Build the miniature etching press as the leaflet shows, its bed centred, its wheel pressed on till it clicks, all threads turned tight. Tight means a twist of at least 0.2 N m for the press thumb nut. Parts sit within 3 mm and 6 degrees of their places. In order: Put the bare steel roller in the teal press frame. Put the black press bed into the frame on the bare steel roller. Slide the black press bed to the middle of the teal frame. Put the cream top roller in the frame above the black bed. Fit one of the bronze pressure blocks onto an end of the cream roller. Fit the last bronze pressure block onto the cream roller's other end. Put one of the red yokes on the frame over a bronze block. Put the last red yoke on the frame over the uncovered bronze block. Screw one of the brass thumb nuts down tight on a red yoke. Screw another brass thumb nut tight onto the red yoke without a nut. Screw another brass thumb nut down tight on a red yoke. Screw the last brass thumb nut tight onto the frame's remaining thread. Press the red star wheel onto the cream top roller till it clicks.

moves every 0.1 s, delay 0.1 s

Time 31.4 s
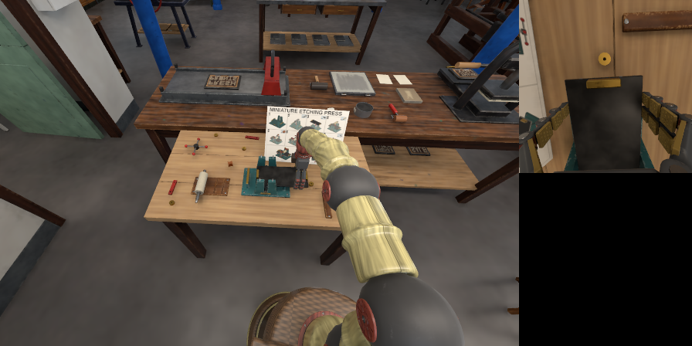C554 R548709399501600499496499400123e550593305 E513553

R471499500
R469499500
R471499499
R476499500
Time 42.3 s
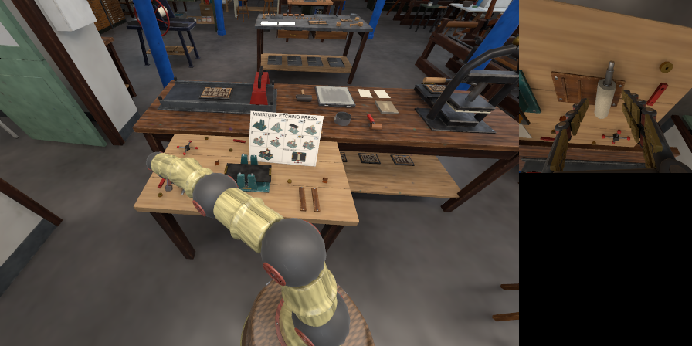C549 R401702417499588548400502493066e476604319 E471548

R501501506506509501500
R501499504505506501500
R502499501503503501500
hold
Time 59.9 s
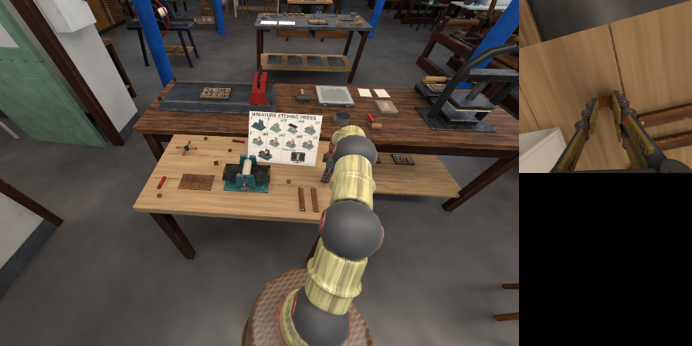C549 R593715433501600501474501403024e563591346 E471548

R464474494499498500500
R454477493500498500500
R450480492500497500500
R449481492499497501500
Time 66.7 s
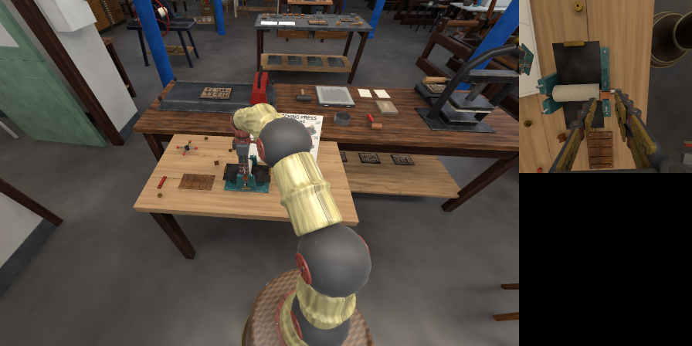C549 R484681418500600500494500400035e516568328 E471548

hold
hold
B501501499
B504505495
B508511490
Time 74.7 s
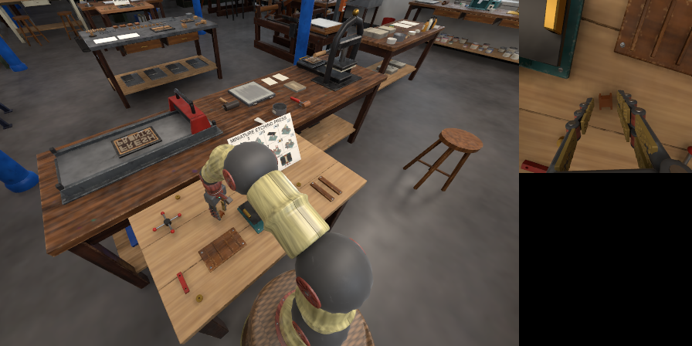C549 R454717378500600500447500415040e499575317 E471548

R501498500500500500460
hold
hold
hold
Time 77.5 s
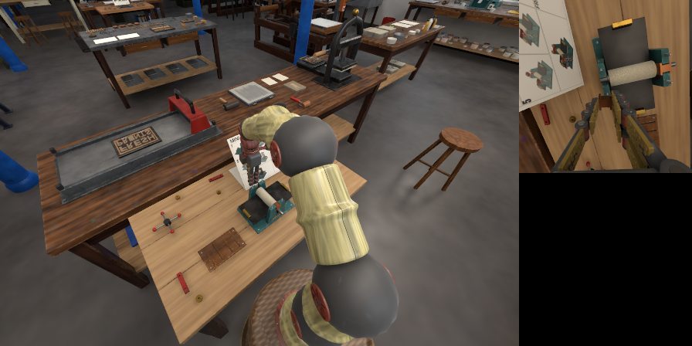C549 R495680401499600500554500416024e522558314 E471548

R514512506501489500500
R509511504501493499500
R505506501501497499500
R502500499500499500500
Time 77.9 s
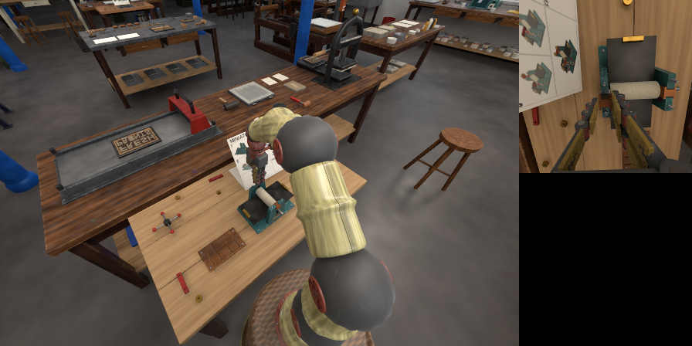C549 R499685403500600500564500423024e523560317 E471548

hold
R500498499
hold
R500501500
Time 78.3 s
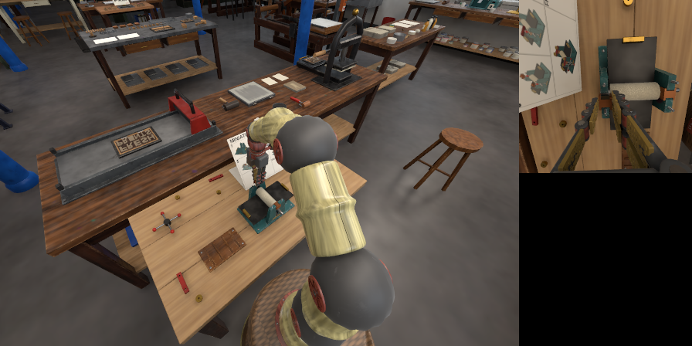C549 R499685403500600500564500423024e523560317 E471548

R500502500501500499500
R500503500
R500503499
R500503499
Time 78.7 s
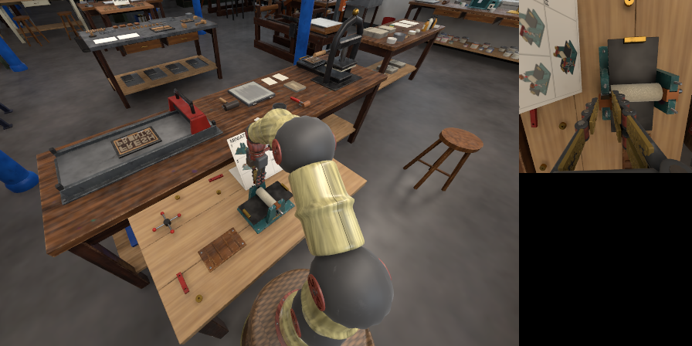C549 R499687403501600501564500423024e523561318 E471548

R500504499
R500504499
R501504499
R501503499
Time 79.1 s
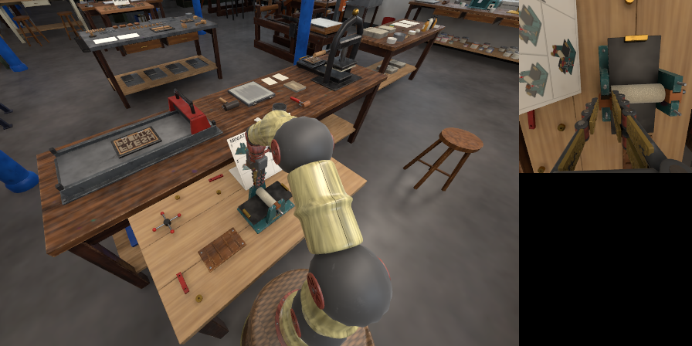C549 R499689403501600501564500423024e522562319 E471548

R500503499
R500503499
R500503499
R501503499
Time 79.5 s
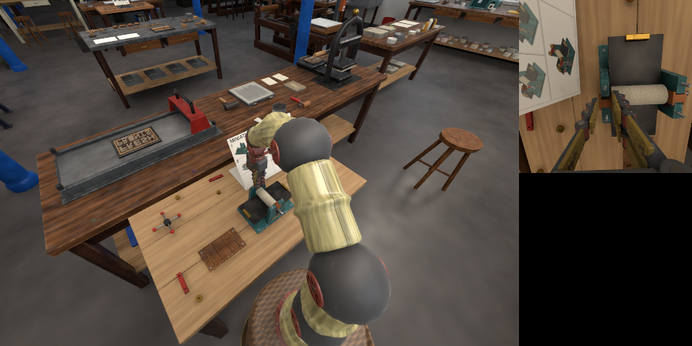C549 R499692403501600501564500423024e522563320 E471548

R501503499
hold
R500499499
hold
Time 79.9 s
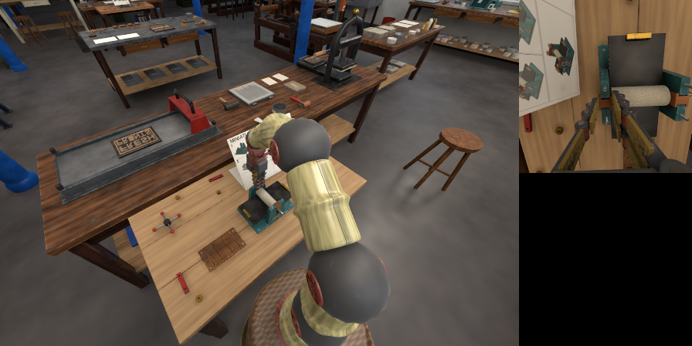C549 R499693403501600501564500423024e522564320 E471548

hold
hold
hold
hold
R500498499
hold
hold
R500498499500500500511
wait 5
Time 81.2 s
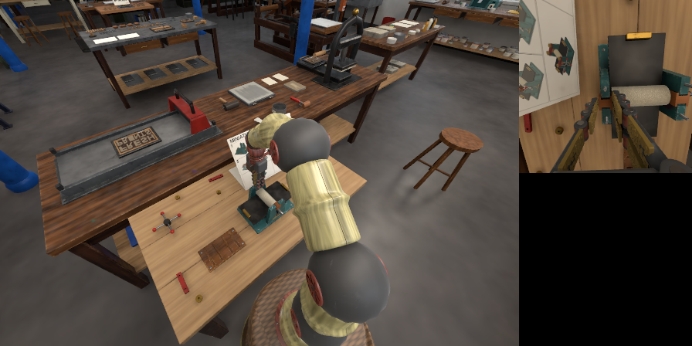C549 R499693403501600501564500423032e522564320 E471548

Re501507499
hold
hold
hold
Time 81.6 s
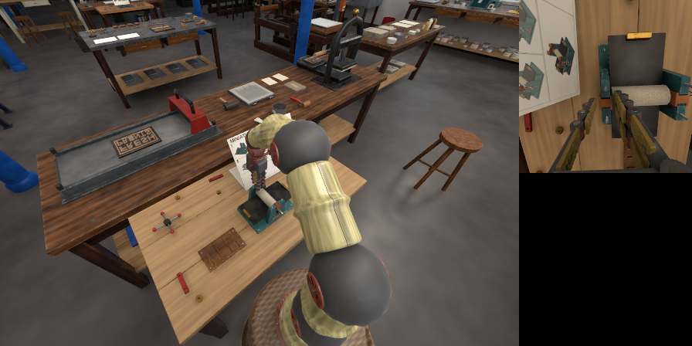C549 R499693403501600501564500423035e522564320 E471548

hold
R500489499500501500500
R499479500501503501500
R496474502503507501500
R493477502503512501500
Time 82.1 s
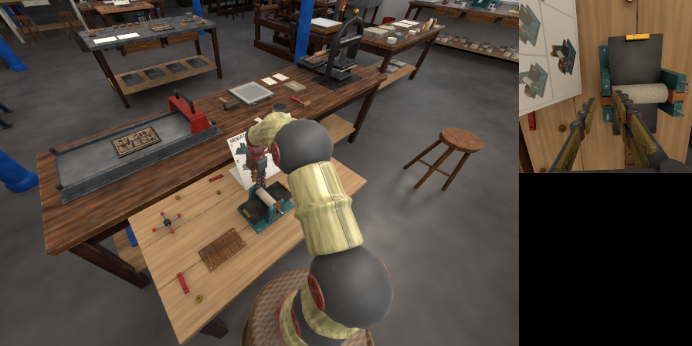C549 R498687404500600502561502421035e523561316 E471548

R490484505504516502500
R488491507505517503500
R489494507505517503500
R489495506505517503503
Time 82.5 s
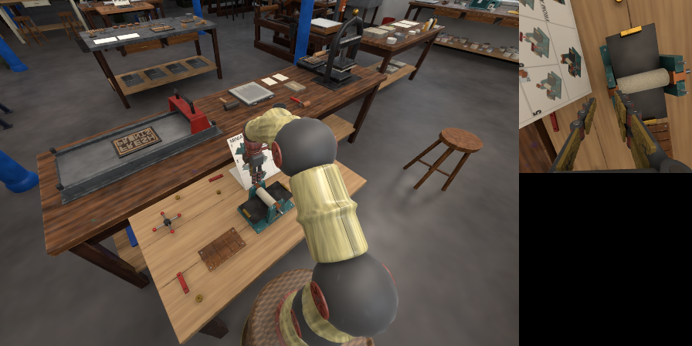C549 R493682407498600509541509409035e522560314 E471548

R490496505505518504500
R489497506504518505500
R489497506504517505500
R489497506504517505500
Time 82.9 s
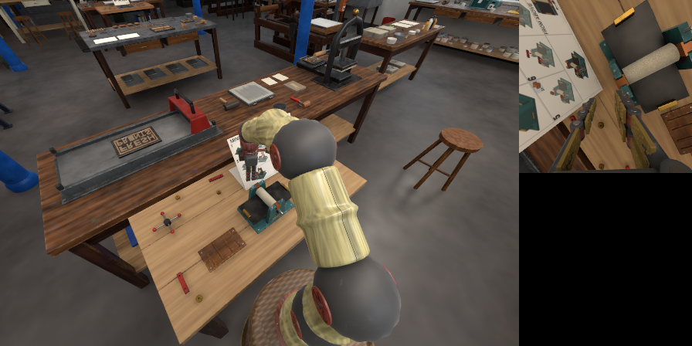C549 R488681410495599516514516402037e521559313 E471548

R490497506504517505500
R490497506503517505500
R489496506503517506500
R489496507502517506500
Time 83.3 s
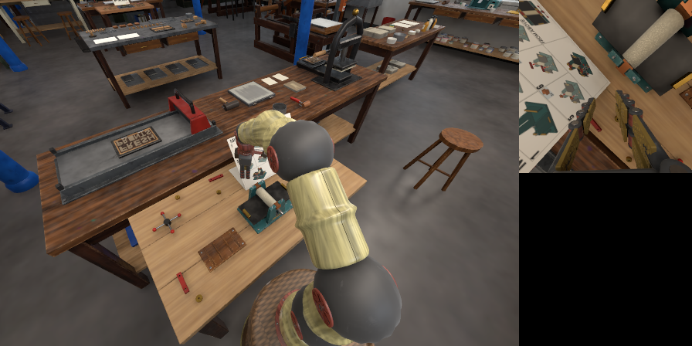C549 R483680412493597522487521403038e520560312 E471548

R489496506502517506500
R489497506502517506500
R489497506501517507500
R489497506501517507500
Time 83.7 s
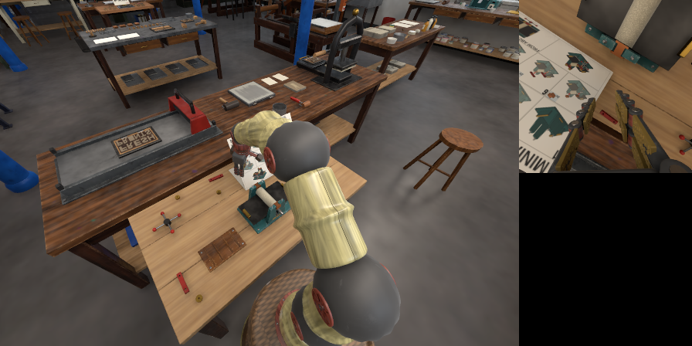C549 R478679416490596527461521411038e519560313 E471548

R490497506500517506500
R489497506500517506500
R489496506500517507500
R490497506499517507500
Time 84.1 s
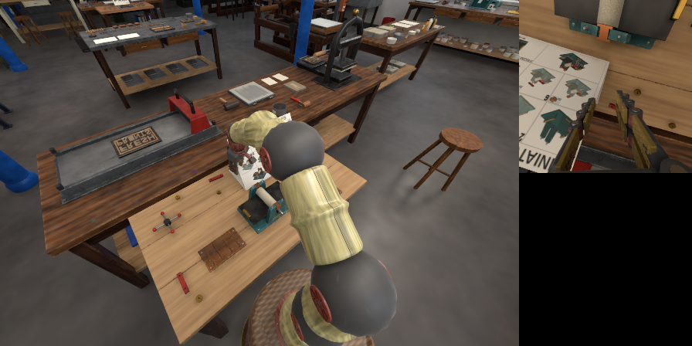C549 R473679419489595530437516424038e517561314 E471548

R490497506499517507500
R489497506498517506500
R489497506498517506500
R489498506498517506500
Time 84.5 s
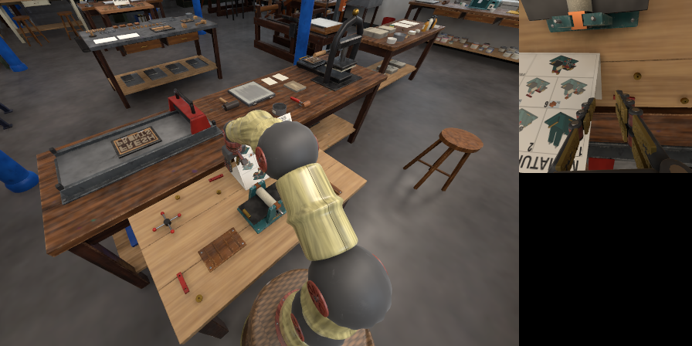C549 R468678422487594530418507443038e514563317 E471548

R489499506497517506500
R490500506497517506500
R490503506496517505500
R489504506496517505500
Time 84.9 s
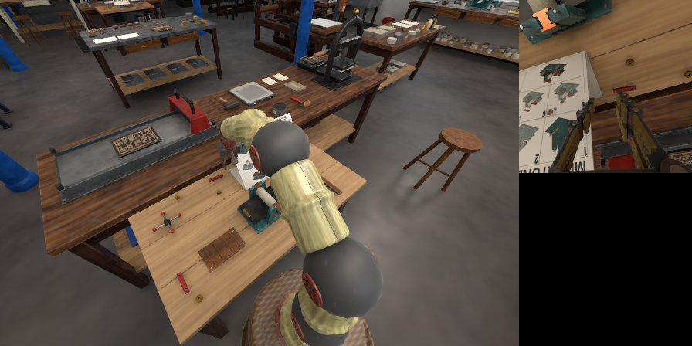C549 R463679424487595529406498466038e512565320 E471548

R489507506496517505500
R490510505496517505500
R490511506496517504500
R490512506495517504500
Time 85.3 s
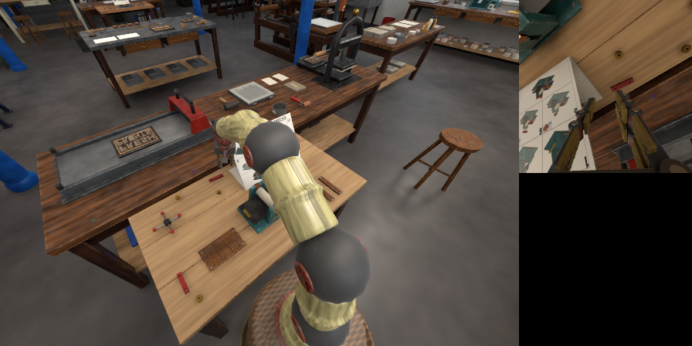C549 R458683427488596526401490492038e508570326 E471548

R490514505495517503500
R490514505495517503500
R490513505495517503500
R490513506495517502500
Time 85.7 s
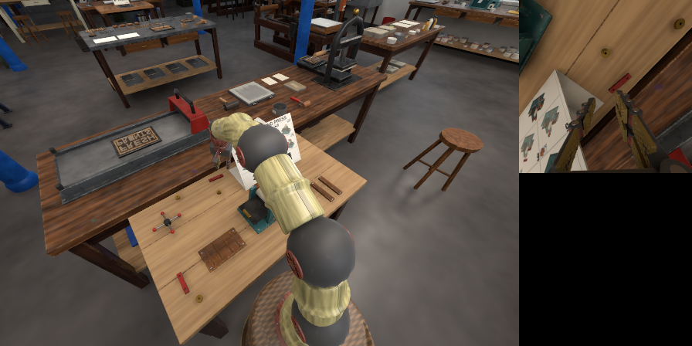C549 R453689429490597521402486516038e504575330 E471548

R490514506495517502500
R490514506495517502500
R490514505495517501500
R490513505494517500500
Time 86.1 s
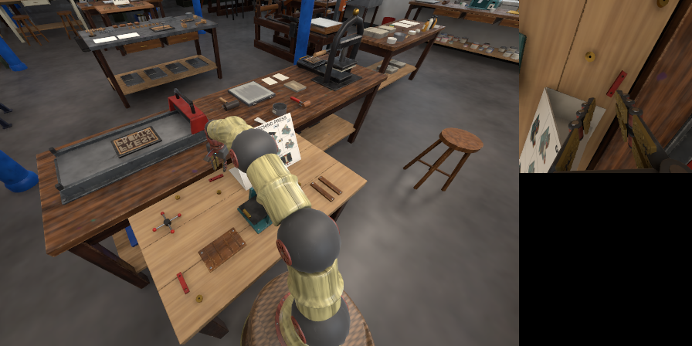C549 R448696433492599515412486545038e498585339 E471548

R490513505494517500500
R490514505495517500500
R490514505495517500500
R491512505495517499500
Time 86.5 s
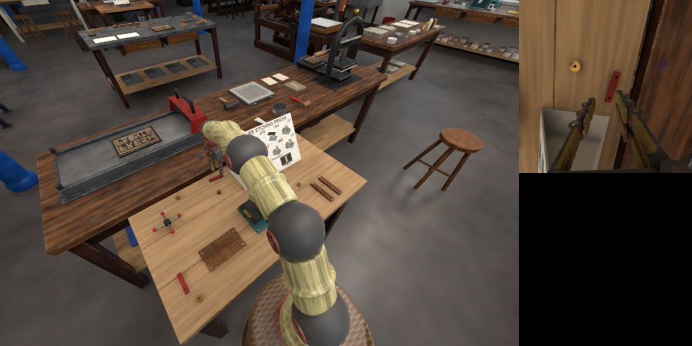C549 R443703435496600507427492567038e493595345 E471548

R492511505496516499500
R492511504497514499500
R495507503497511499500
R497504501498507499500
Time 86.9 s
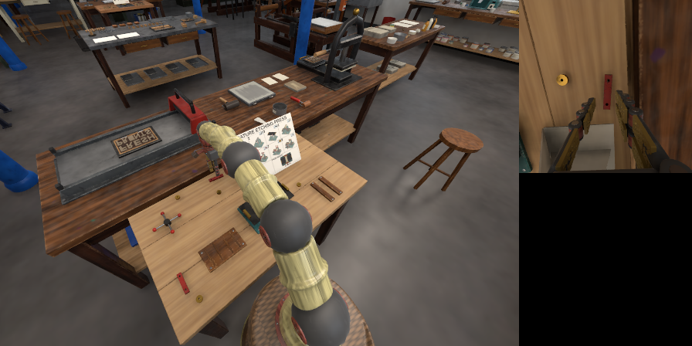C549 R439709437499600501444499583038e489605350 E471548

R500501500
R501499500500501500500
Re498515502
Re499515502
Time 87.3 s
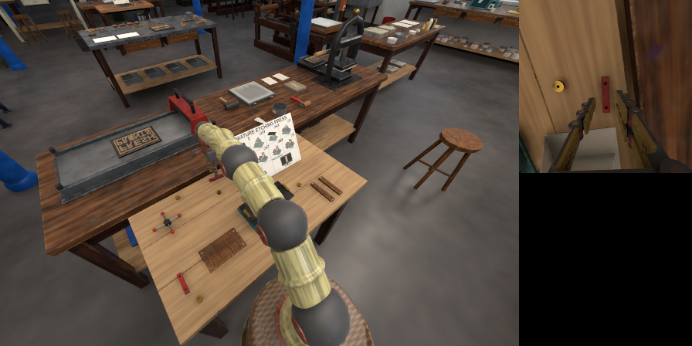C549 R438710438500600500448500585038e488607351 E471548

hold
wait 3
R502498499
R503498499
hold
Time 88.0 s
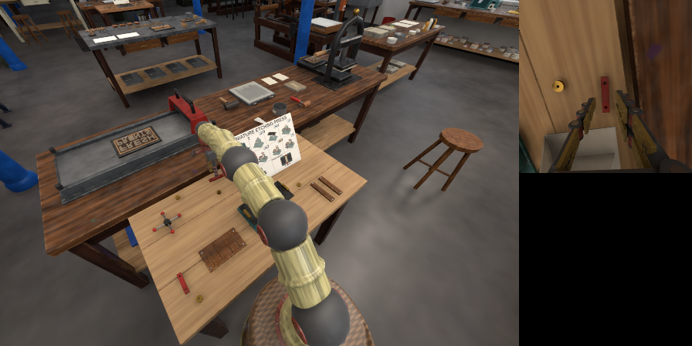C549 R438710438500600500448500585038e489607351 E471548

hold
hold
R501506499
R501514499500500501500
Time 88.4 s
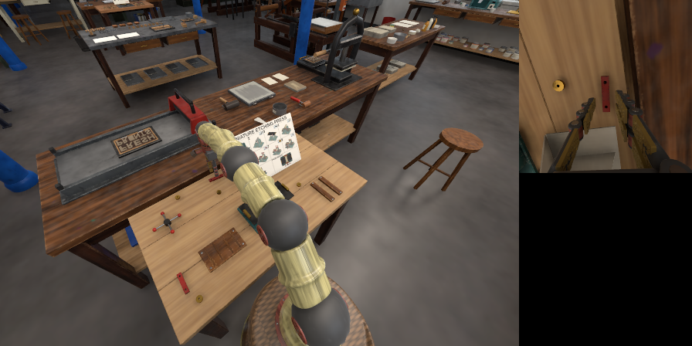C549 R438711438500600500448500585038e489608351 E471548

R501519499
R501517500501500501500
R502515499
R502511498
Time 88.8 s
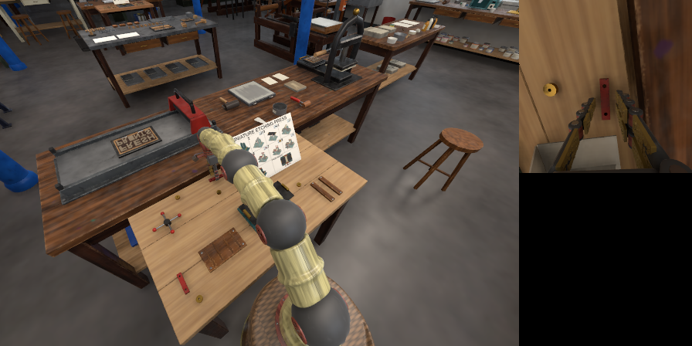C549 R438719438499600500448500585038e488612352 E471548

hold
R501500499
hold
hold
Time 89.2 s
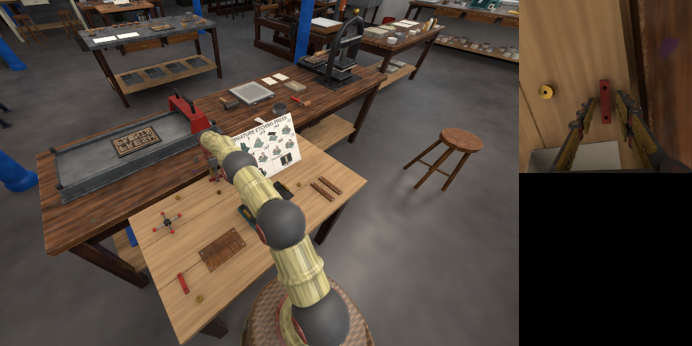C549 R438721438499600500448499585038e488613352 E471548

R502498499500500500462
hold
hold
hold
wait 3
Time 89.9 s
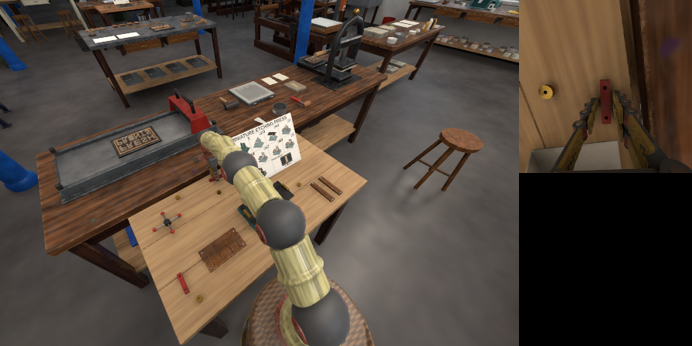C549 R438721438499600500448499585021e488613352 E471548

hold
hold
hold
hold
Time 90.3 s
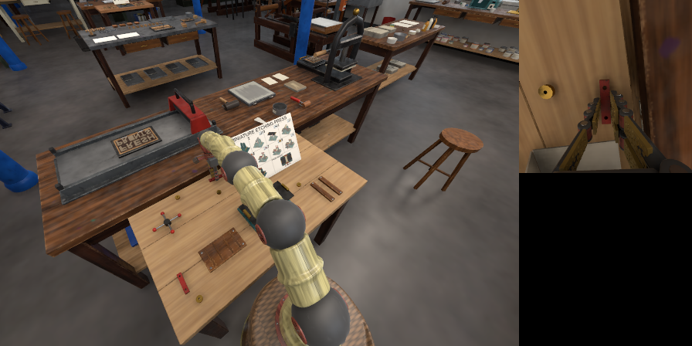C549 R438721438499600500448499585017e488613352 E471548

hold
R503488496
R505479491
R511470481500499500500
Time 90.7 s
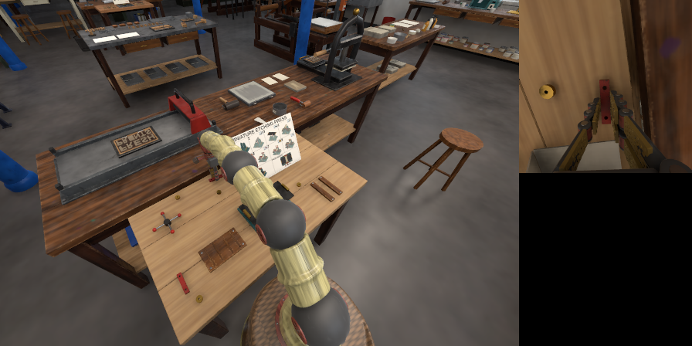C549 R439719436499600500448499585017e489608350 E471548

R518470470500498500500e509468483
R524470464500498500500e514463478
R528472461499498500500e516464476
R532472463499497500500
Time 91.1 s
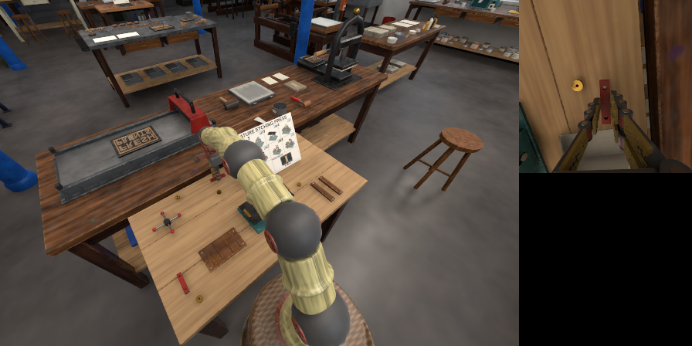C549 R447707424499600502446498584017e496589339 E471548

R535474466499497499500
R538473470499497499500
R541473473
R544473477499498499500
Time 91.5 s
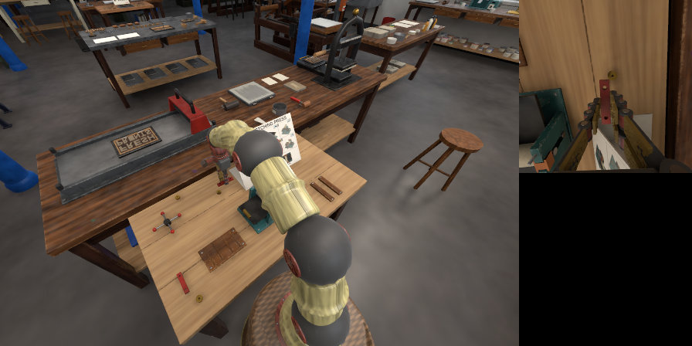C549 R462696410499600502442498581017e507573326 E471548

R546473482499497499500
R548474487499497499500
R549478491499497499500
R548486495499497499500
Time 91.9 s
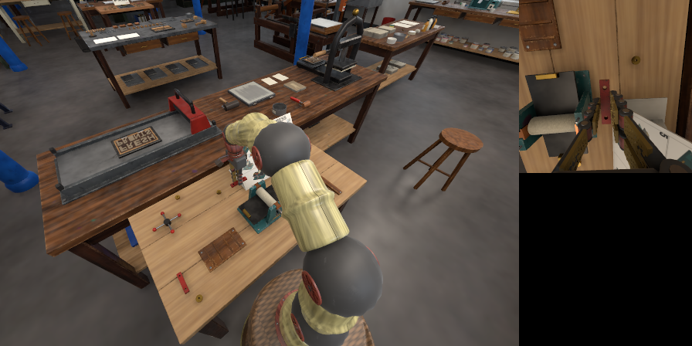C549 R481685403499600502439498579017e518563317 E471548

R544494498
R534501500500499499500
R522503500500499499500
R511502500
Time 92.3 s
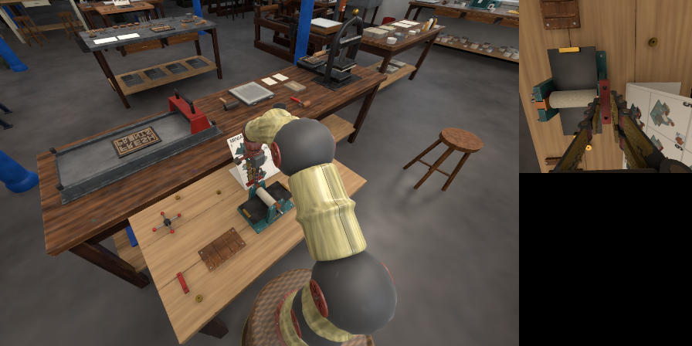C549 R497684403499600501437499578017e523561316 E471548

hold
hold
hold
R501498498
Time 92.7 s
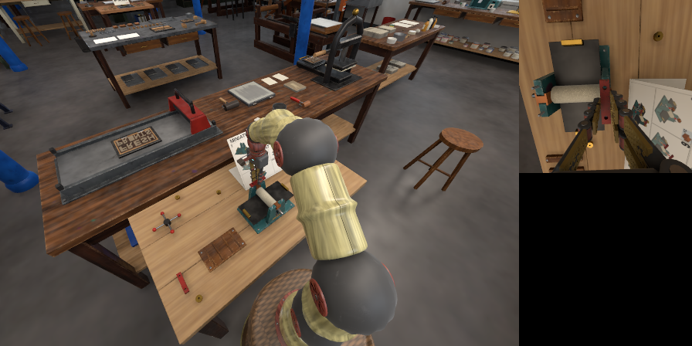C549 R499685403500600501437499577017e524561316 E471548

hold
R500499499500500501500
R499501500
R499503500499499501500
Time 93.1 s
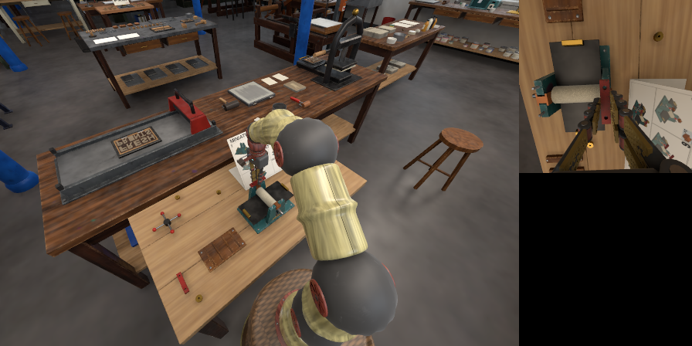C549 R499685403499600501437499577017e523561316 E471548

R500504499
R501503499500500500500
R501503499
R500503499
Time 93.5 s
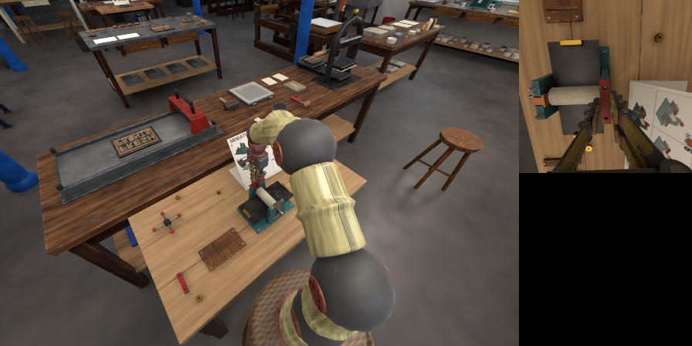C549 R499687403499600500436499577017e523562317 E471548

R500504499
R500503499
R500503499
R501502499
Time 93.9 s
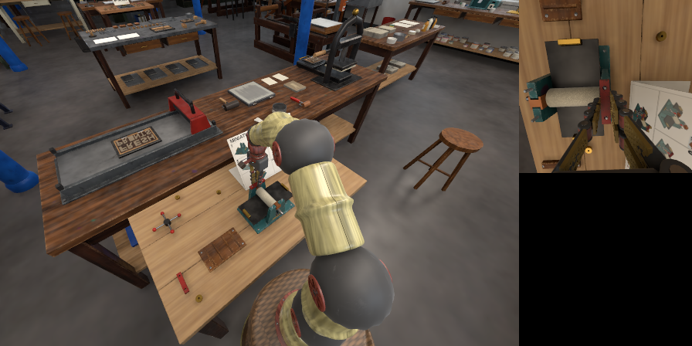C549 R499690403499600500436500577017e523563318 E471548

R501500499
hold
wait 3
R499498499
hold
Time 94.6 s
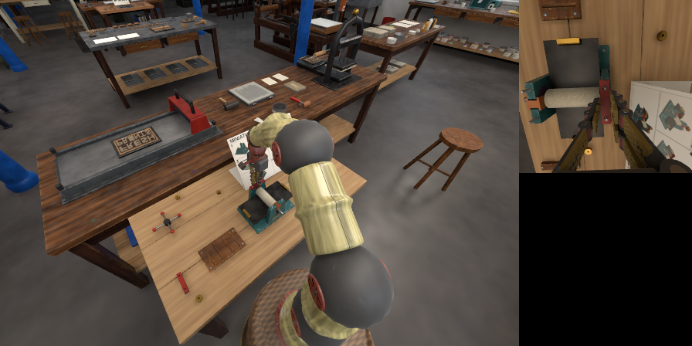C549 R499691403499600500436499577017e523563319 E471548

hold
hold
R500498499500500500511
hold
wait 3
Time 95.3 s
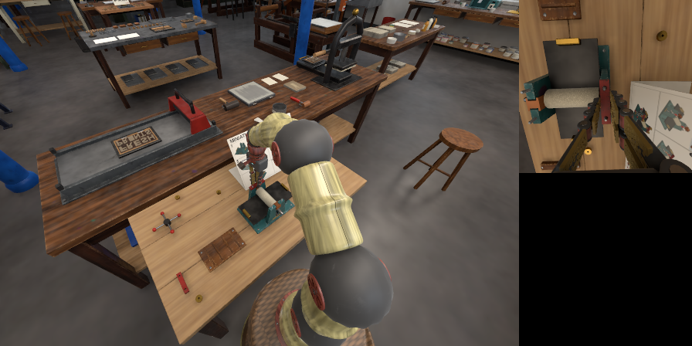C549 R498691403499600500436500577020e523563319 E471548

hold
hold
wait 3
R500489498501499500500
R497479496
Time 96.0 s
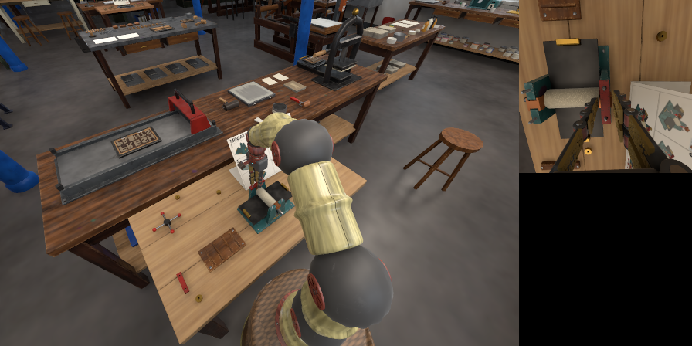C549 R498690403499600500436500577028e523563318 E471548

R488474491504495501500
R479478484507491502500
R471487479510488503500
R467496476511487504510
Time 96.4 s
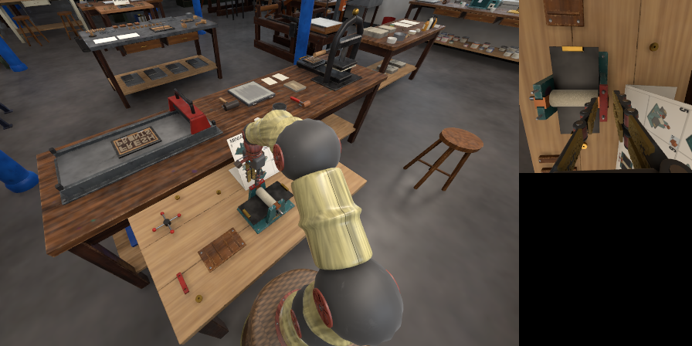C549 R492681399497600508429492570028e523557306 E471548

R466504474511486504500
R467507474510486503500
R467509472510486503500
R467509470509485504500
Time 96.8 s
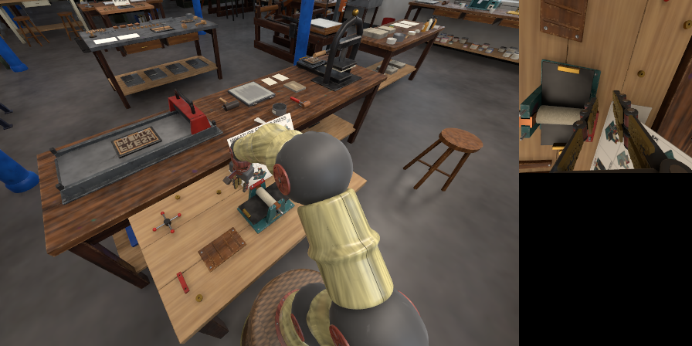C549 R477683388489597523417479551029e522555295 E471548

R468510468508484504500
R468510466508483503500
R468511463507483502500
R468511462505483502500
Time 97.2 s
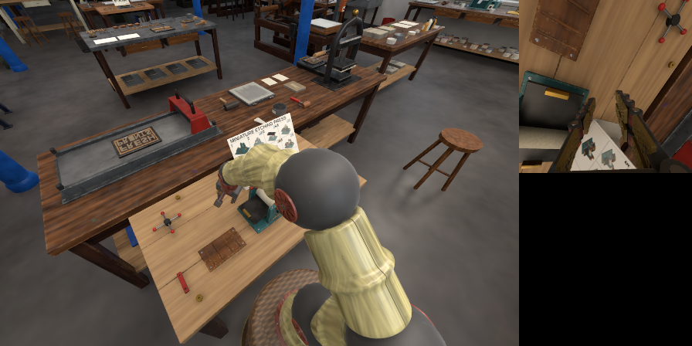C549 R462688374479592532408470526038e522555287 E471548

R469512460503483501500
R470512459502482499500
R472512457500482498500
R473511456499483497500
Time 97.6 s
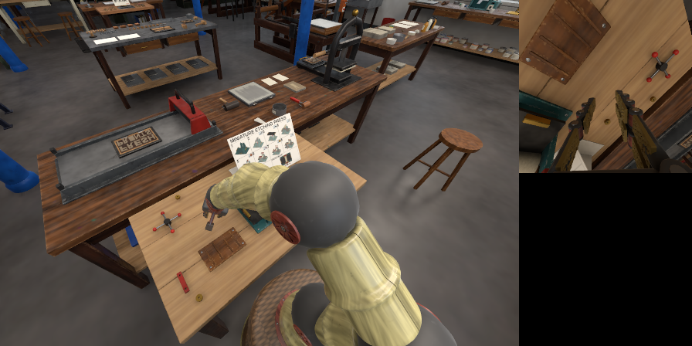C549 R449694356472591530405470500038e519556284 E471548

R475512455498483495500
R477512455497483494500
R480511456495483493500
R482510458495484492500
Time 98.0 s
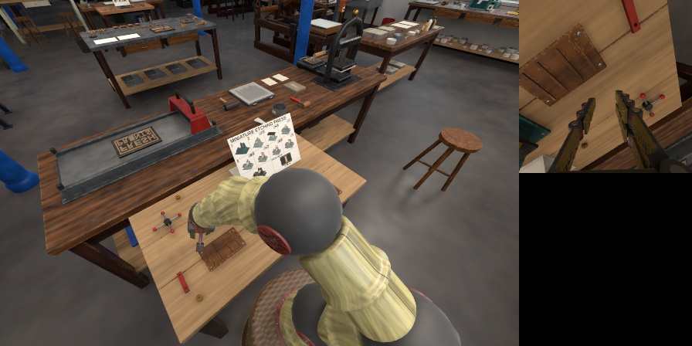C549 R438700337473594521405478477038e513557283 E471548

R483510458495485491500
R485510458494485491500
R487509459494485490500
R488508460494486490500
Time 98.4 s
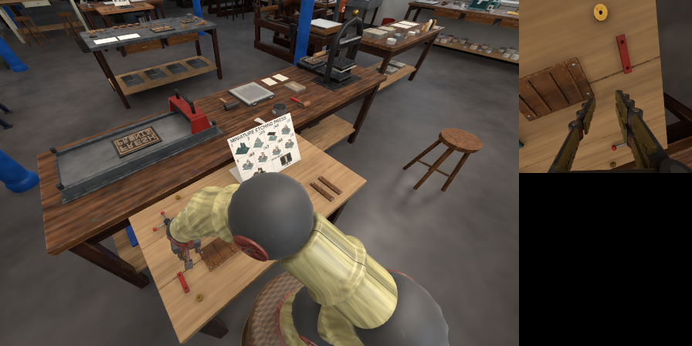C549 R431705319483598509411489457038e504559282 E471548

R490508463495487491500
R492507467496489492500
R495504475497492493500
R498503483497494495500
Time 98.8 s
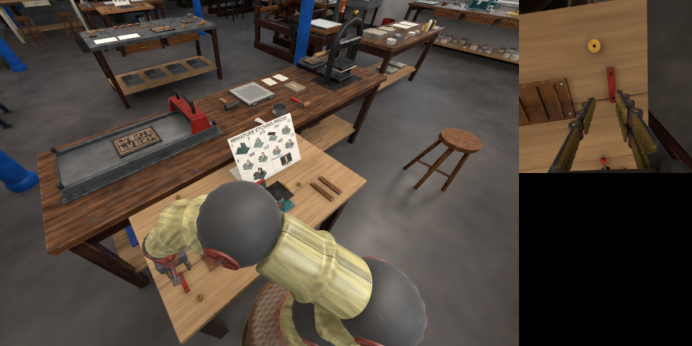C549 R427708304496600502419498442038e495561280 E471548

R500501492
hold
hold
hold
